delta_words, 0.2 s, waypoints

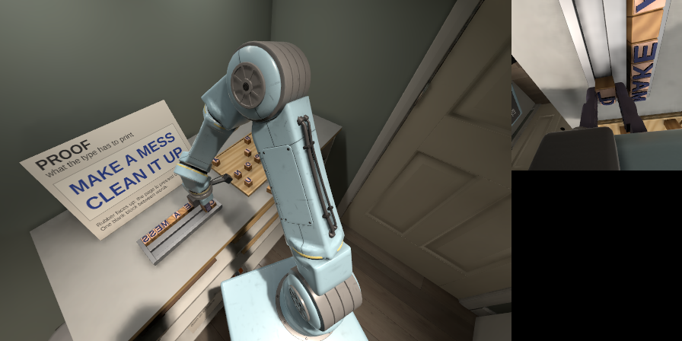R -165 592 357, 0 100 -1, -75 0 66, 25. Head -18 49. Camera 645, 0 75 66, 100 0 0

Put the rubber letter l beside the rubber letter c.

R right 3 down 9 away 1 tipaway 0 close 25
